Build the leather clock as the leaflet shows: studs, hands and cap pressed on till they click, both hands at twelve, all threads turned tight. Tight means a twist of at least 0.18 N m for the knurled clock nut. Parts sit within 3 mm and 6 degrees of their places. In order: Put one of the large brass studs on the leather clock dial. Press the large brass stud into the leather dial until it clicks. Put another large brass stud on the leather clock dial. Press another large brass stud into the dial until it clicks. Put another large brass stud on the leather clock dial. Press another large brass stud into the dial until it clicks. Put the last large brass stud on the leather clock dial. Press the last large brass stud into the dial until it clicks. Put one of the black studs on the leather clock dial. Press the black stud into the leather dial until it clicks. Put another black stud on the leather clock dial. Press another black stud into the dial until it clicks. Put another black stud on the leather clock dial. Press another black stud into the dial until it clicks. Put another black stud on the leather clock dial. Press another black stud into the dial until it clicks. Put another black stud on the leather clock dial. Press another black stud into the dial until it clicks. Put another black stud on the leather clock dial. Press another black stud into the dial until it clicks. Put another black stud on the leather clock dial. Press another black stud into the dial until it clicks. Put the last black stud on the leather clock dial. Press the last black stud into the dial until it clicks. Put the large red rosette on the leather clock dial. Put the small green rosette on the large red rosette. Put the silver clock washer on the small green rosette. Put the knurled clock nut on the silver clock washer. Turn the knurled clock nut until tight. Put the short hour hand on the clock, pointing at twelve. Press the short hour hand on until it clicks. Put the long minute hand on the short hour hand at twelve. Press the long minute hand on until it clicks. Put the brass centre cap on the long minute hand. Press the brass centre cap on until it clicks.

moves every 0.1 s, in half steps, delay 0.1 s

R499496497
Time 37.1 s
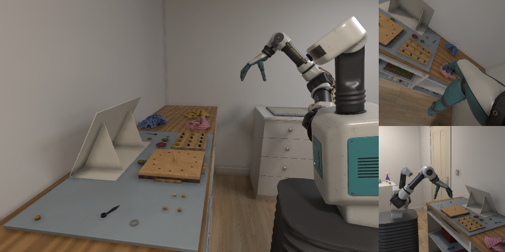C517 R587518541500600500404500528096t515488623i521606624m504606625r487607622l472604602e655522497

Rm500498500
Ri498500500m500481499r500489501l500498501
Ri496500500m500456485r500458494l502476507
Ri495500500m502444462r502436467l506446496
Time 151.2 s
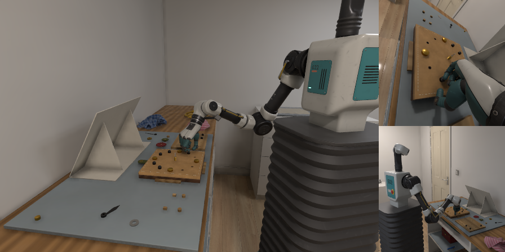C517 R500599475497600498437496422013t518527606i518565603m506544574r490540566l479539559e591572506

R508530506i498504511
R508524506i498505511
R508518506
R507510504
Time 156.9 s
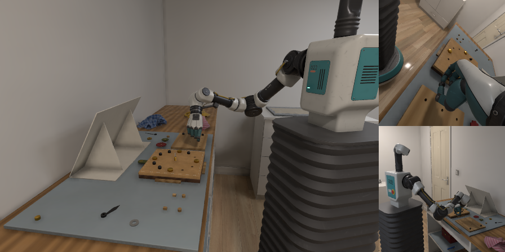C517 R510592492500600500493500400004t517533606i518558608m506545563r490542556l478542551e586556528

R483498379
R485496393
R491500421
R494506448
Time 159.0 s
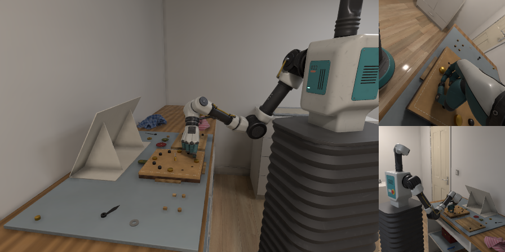C517 R505598461500600500493500400004t517533606i518558608m506545563r490542556l478542551e579572492

Rt500498500i500502500
R501500498t500495500i499504500
Rt500492500i499509499m500499503r500499502l500499501
R501496498t500493500m500499506r500497503l501497503
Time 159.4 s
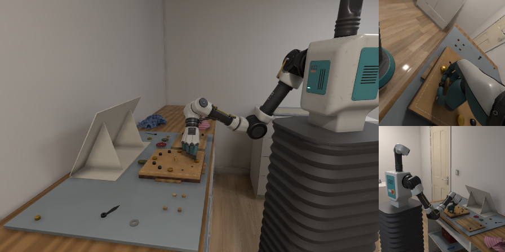C517 R505600461500600500493500400008t517530606i518561608m506545563r490542556l478542551e579572492

R503482499t500498500i499507500r500499506l501498505
R503470502i499506501m500500506
R503474517t500502500i500502500m500500505r500500503l500500502
R503488531i500499500m500499505r500500502l500500502
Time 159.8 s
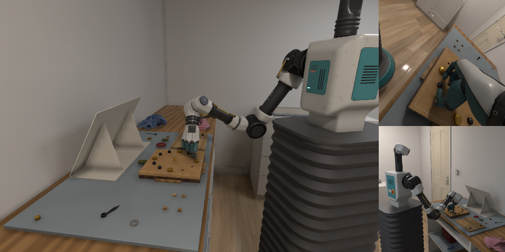C517 R505597462500600500493500400015t517526606i517569608m506544570r490540562l479539556e579572493

R504504529r500500502
R502514518r500500502
R501520506i500499500m500500501r500500502l500500502
R502526504r500500502
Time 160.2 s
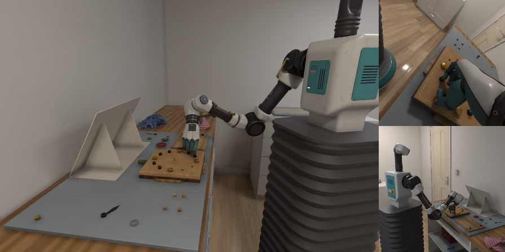C517 R505597467500600499493499400014t517527607i517568606m506543574r490540564l478539557e579570499

R502532504
R503536507i500500504l501500501
R504536508i499501506
R503532509
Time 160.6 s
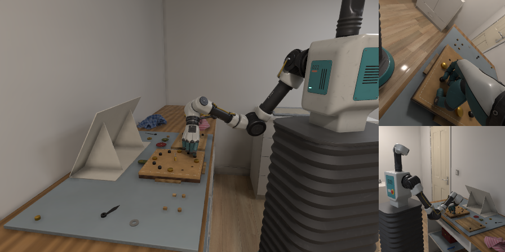C517 R505599466498600498493497400012t517527606i518566602m506543574r490540566l479539559e580570499

Ri498502509
Ri498503510
Ri498504511
R505530511i498504511
R505524511
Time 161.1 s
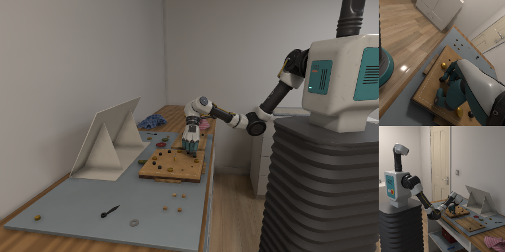C517 R505599466498600497493497400012t517527606i518565603m506543574r490540566l479539559e580570499

R503518509
R503510509
R503502507
R502494504i499503506
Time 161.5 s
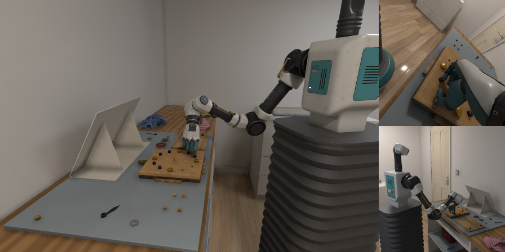C517 R505597466499600497493497400013t517527606i517567608m506543574r490540566l479539559e580570500

R502490511
R504486527i499501502
R509488557i500500499
R517490589i501498496
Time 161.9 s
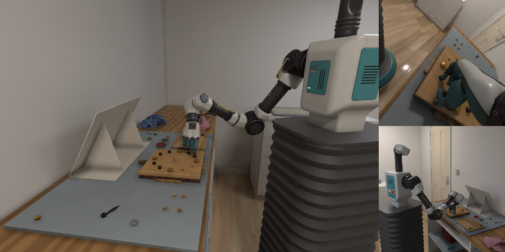C517 R506595470500600499493499400014t517527606i516570614m506543574r490540566l479539559e580569503

R522496617i501498495
R524496628i501498496
R523496634
R523496634
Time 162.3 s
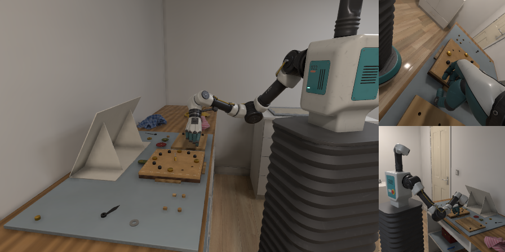C517 R509595490500600500493500400013t517527606i517567609m506543574r490540566l479539559e585558525

R523498634
R524498632
R524496635
R524496635
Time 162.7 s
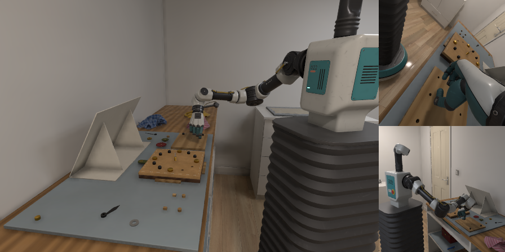C517 R513595514500600500493500400013t517527606i517567608m506543574r490540566l479539559e591539545

R523498627
R520498613
R516506583
R510518546
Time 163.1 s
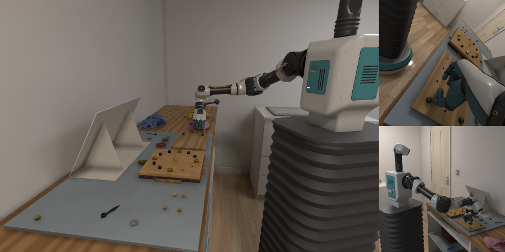C517 R518595542500600499493499400013t517527606i517567608m506543574r490540566l479539559e592528550

R506526516
R502520501
R501510498
hold
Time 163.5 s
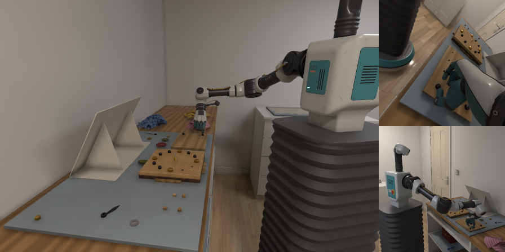C517 R519599549500600499493499400013t517527606i517567608m506543574r490540566l479539559e590532548

hold
hold
R501508498
R499518497t500504500i500495500
R499522497
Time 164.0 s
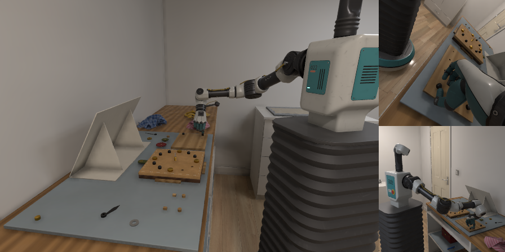C517 R519600549500600500493500400013t517527606i517567608m506543574r490540566l479539559e590533547

R499516497t500504500i500495500
R502508497t500503500i501495500
R502500497i501495500
Rt500502500i501495500
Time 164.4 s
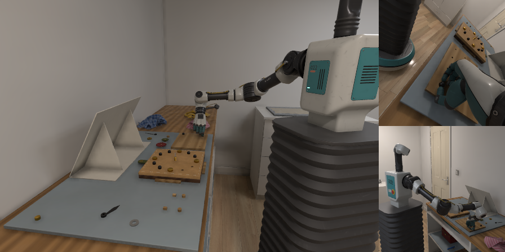C517 R519604549500600499493499400006t517531607i518561608m506543574r490540566l479539559e588536545

Rt500497500i500495500
Rt500500499i500498499
Rt500504498i500497498m500500497r500500498l500500498
Rt501507497i501496497r500500497
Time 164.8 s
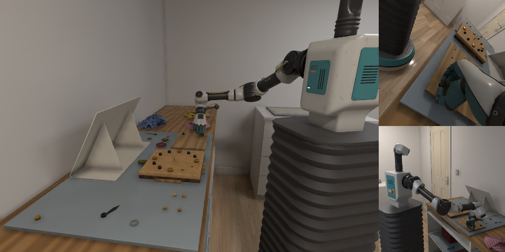C517 R519604549500600499493499400005t517530607i518558608m506543574r490540566l479539559e588536545

Rm500500497l501500497
Rt501506498i501494498m500500497r500500497
Rm500500497r500500497l501501498
Rt500505498m500500497l500500498
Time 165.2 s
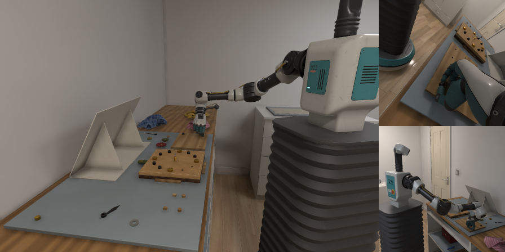C517 R519604549500600499493499400003t518533606i518559607m506544571r490540563l479539556e588536545

R501496498m500500497r500500497l500500498
R501492498
R501486498m500500497r500501497l500501498
R504480498
